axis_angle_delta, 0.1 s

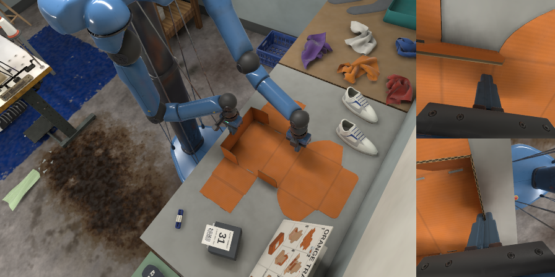R 334 -31 916, 2 0 -100, -100 -2 -2, 4. L 617 82 860, 11 0 -99, 99 1 11, 0. Base. Camera 805 -537 2030, -42 31 -85, 77 62 -15

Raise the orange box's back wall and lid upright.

right position: -0.2 -0.1 -0.2; rotation: 0.05 0.99 -0.12 1.1; gripper: 0.1
left position: 3.4 2.1 0.1; rotation: 0.06 -1.00 0.00 1.8
base: 0.0 0.0 0.0
